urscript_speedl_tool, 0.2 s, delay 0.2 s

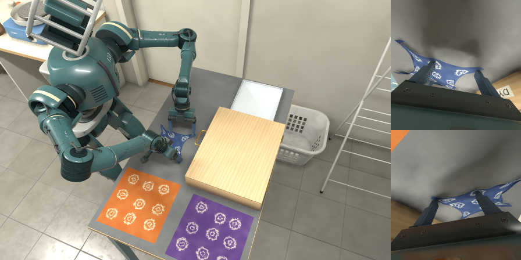R -154 1075 700, 25 92 30, -77 0 64, 89. L -112 1076 813, -7 93 -37, 98 0 -19, 93. Base. Camera 1091, -4 79 61, 100 5 0

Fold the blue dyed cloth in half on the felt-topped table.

speedl(in_tool([0.012, -0.019, -0.004, -0.07, 0.09, -0.13]), a=5) # right
rq_move(39) # right
speedl(in_tool([0.016, 0.014, -0.005, 0.00, 0.05, 0.04]), a=5) # left
rq_move(32) # left
set_base([0.000, 0.000, 0.00])
